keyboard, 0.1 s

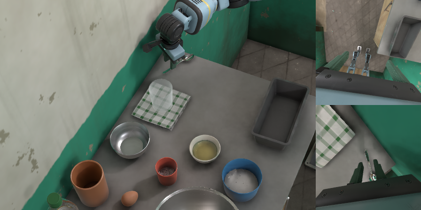R -69 1454 1227, -6 99 12, -55 -13 82, 30. L 512 1222 944, 0 100 0, -89 0 46, 110. Camera 1501, -6 81 58, 100 8 0

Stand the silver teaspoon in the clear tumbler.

R> f10
